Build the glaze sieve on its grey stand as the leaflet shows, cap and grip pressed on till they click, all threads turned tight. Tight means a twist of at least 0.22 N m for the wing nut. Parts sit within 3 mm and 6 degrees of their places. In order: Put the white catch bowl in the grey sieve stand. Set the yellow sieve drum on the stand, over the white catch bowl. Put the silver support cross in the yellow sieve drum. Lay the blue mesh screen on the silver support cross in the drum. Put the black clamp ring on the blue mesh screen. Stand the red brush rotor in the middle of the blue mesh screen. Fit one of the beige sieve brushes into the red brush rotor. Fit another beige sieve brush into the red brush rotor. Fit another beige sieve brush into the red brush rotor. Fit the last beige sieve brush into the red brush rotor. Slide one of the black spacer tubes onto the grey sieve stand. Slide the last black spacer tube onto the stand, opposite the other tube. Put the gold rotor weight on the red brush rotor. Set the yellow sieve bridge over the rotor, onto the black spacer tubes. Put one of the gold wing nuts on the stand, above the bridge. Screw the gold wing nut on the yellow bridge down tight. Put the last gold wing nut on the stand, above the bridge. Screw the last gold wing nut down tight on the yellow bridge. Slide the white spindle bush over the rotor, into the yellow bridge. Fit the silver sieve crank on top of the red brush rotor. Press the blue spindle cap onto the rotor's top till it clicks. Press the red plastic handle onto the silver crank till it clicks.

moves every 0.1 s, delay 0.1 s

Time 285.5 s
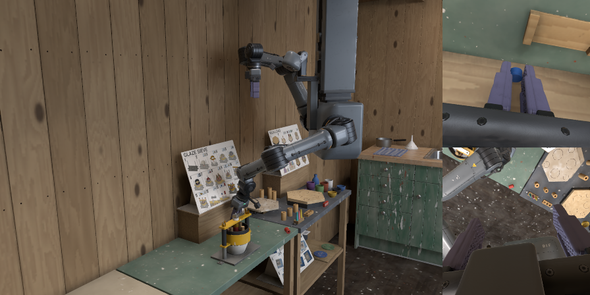C510 R543522704500600500496500600094e590483763 L515675697470593523439500420016e556578617

L501465458
L502466458
L502466458e520476464
L502465458e522475466
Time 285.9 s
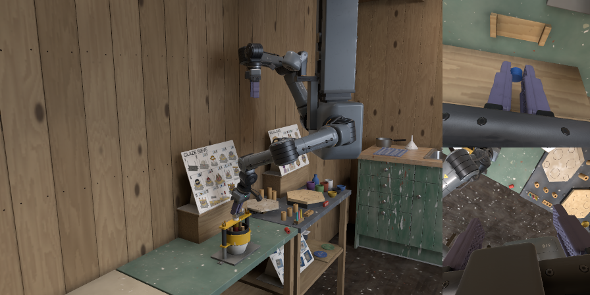C510 R543522704500600500496500600094e590482763 L515659679470593523439500421016e564568599

L501465458e525478467
L501466458e527480469
L501466457500499500500e529481472
L502470456e530485474
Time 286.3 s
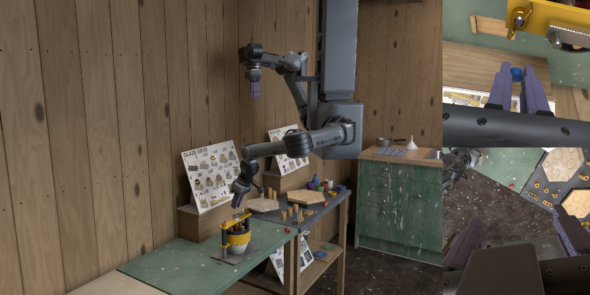C510 R543522704500600500496500600094e590482763 L515643660469593523440500420016e576558585

L502479454e531491476
L501487454e530494480
L501497464
L502504477
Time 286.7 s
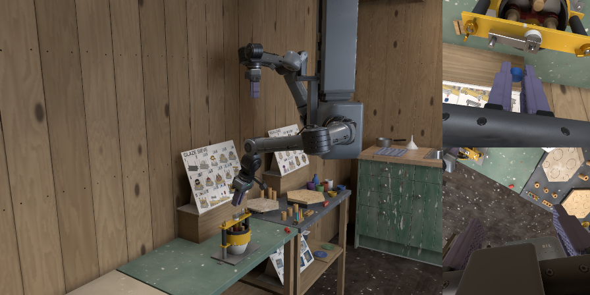C510 R543522704500600500496500600094e590483763 L515637641470593523440500420016e588556575

L501504489
L500502496
hold
hold
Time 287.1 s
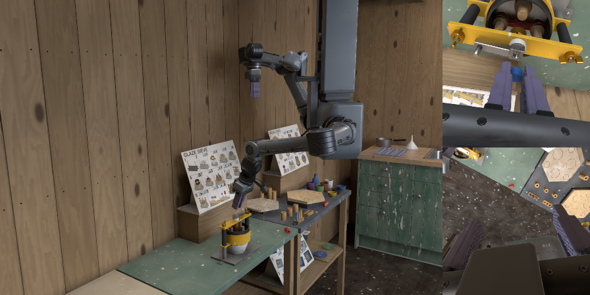C510 R543522704500600500496500600094e590482763 L516638638470593522440500420016e590556574

L500505501
L500510502
L500513501
L500512500
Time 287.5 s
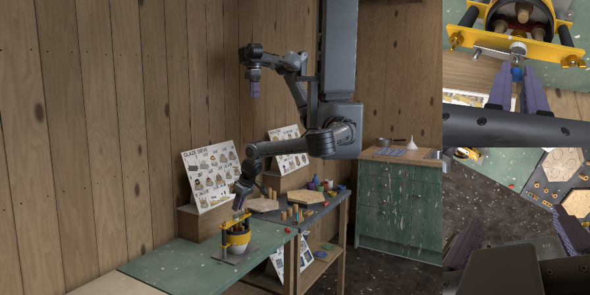C510 R543522704500600500496500600094e590482763 L516642638470593522440500420016e589558575

L500509500
L500507500
hold
hold
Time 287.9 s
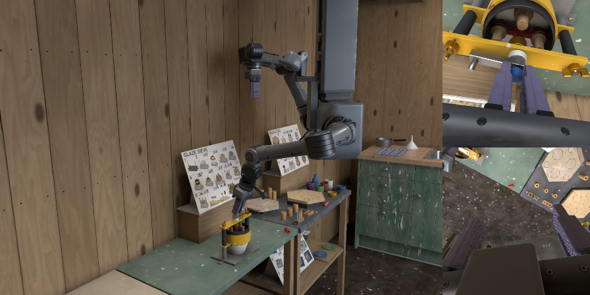C510 R543522704500600500496500600094e590482763 L516645638470593522440500420016e589559575

hold
L499502500
L499505501499500500500
L499506501
L500508501
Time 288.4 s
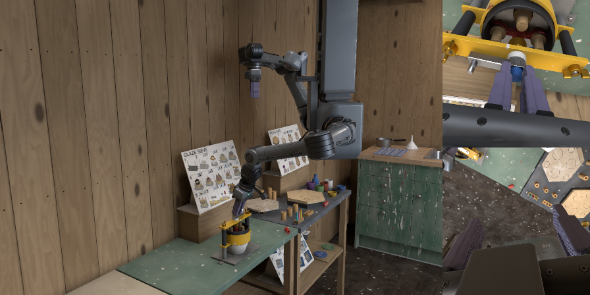C510 R543522704500600500496500600094e590482763 L515646639469593522440499420016e588559575

L501509500
L500511500
hold
L501511500499499498500
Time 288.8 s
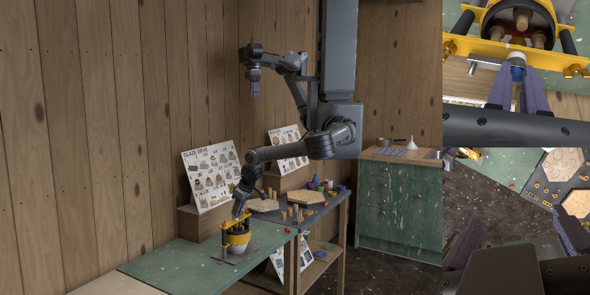C510 R543522704500600500496500600094e590482763 L515646639469592523440499420017e589560575

hold
hold
L502508500499500499500
L502505500
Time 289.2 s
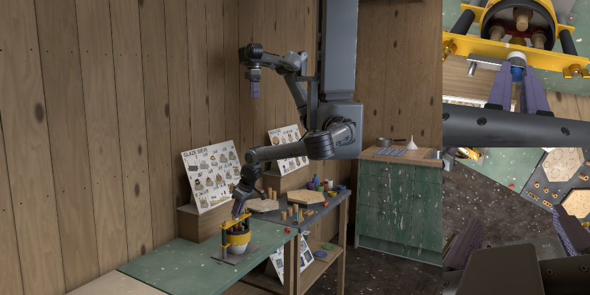C510 R543522704500600500496500600094e590482763 L515646639469592522440499420016e589560575

L502502500
L502498500
L501495500500500500500
L500493500
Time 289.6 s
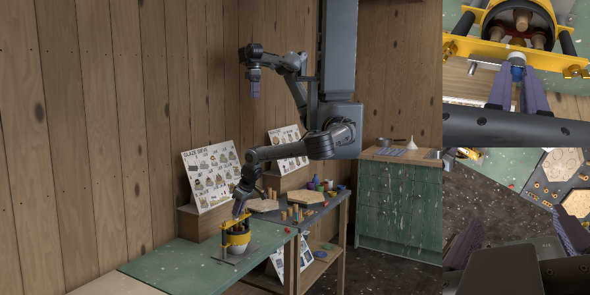C510 R543522704500600500496500600094e590483763 L516646639470593522440499420016e589559575

hold
hold
L499499500
L499501500
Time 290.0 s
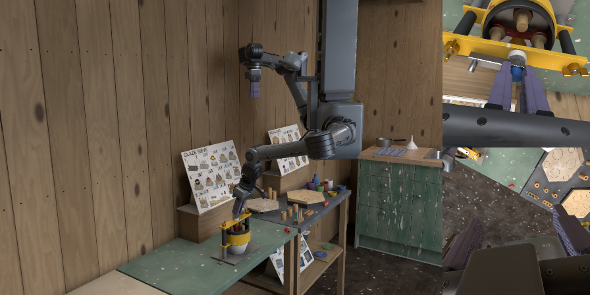C510 R543522704500600500496500600094e590483763 L516645638470593522440499420016e589559575

L500503500
L500504500500500500510
hold
hold
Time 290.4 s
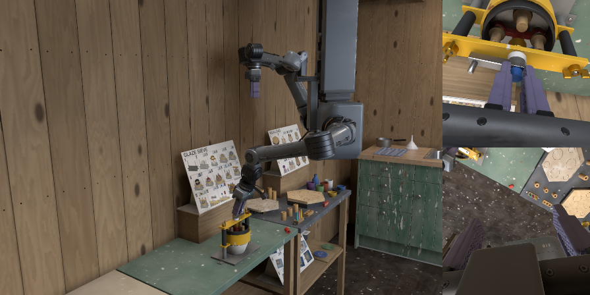C510 R543522704500600500496500600094e590482763 L516646638470593522440499420016e588560575

hold
hold
hold
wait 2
L504491498
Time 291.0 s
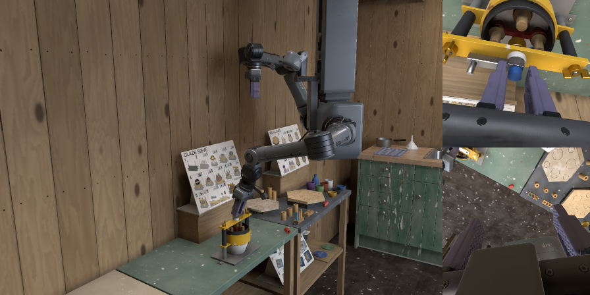C510 R543522704500600500496500600094e590482763 L516646638470593522440499420026e589560575

L507480496e509488496
L506472496500499499500e508487495
L505472499500498498500e505489497
L505484505498496494500
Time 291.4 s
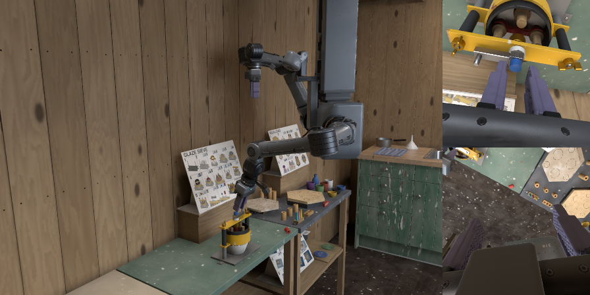C510 R543522704500600500496500600094e590482763 L518637637470593522441500419026e592555573

L505497511496493490500
L505503517495491488500
L506504518495490486500
L507504519494489486500e463485532
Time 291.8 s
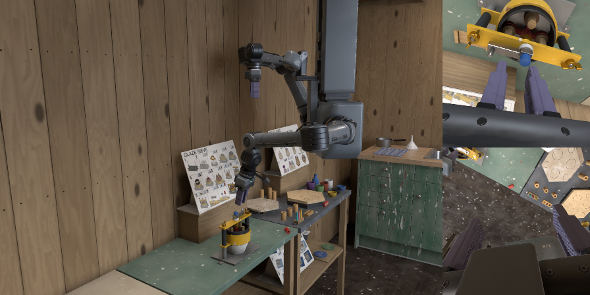C510 R543522704500600500496500600094e590482763 L521635642482598513451503413026e579552582

L507504518493489487500e466478534
L505503514494491490500e474483529
L503502509496494493500e483491520
L502501504498497496500e492495510
